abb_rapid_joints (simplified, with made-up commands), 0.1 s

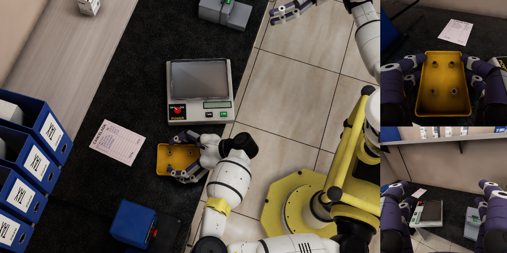R joints 65 57 -2 129 -104 85 -59, 628 -406 514, 88 42 -22, 42 -91 -4, 202, tips 29 -117 235, 29 116 235, -29 116 235, -29 -116 235. L joints 101 30 -104 123 -137 101 23, 760 219 48, 76 30 -57, 36 -93 0, 98, tips 29 62 234, 29 -62 234, -29 -80 234, -29 78 235. Torso joints 506. Camera 480 778 2077, 13 -33 -93, -92 -40 1
T_ROB_R: MoveAbsJ [65.4,57.0,-2.2,129.4,-103.8,85.4,-59.1], v10, fine, tool0;
T_ROB_R: g_MoveTo 201.7;
T_ROB_R: Set_thumb [29.5,-116.6,234.6];
T_ROB_R: Set_index [29.5,116.4,234.7];
T_ROB_R: Set_middle [-29.5,116.4,234.7];
T_ROB_R: Set_ring [-29.5,-116.4,234.7];
T_ROB_L: MoveAbsJ [100.6,30.2,-103.7,122.7,-137.4,100.7,22.8], v10, fine, tool0;
T_ROB_L: g_MoveTo 97.6;
T_ROB_L: Set_thumb [29.5,61.6,234.4];
T_ROB_L: Set_index [29.5,-61.6,234.4];
T_ROB_L: Set_middle [-29.5,-79.6,234.1];
T_ROB_L: Set_ring [-29.5,78.3,234.5];
Set_torso [505.9];

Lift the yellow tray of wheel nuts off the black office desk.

T_ROB_R: MoveAbsJ [65.3,57.0,-2.2,129.4,-103.8,85.4,-59.1], v10, fine, tool0;
T_ROB_L: MoveAbsJ [102.4,30.5,-101.7,122.6,-134.9,101.4,21.1], v200, fine, tool0;
T_ROB_L: g_MoveTo 97.7;
T_ROB_L: Set_thumb [29.5,61.3,234.4];
T_ROB_L: Set_index [29.5,-61.3,234.2];
T_ROB_L: Set_middle [-29.5,-12.5,222.1];
T_ROB_L: Set_ring [-29.5,12.5,222.5];
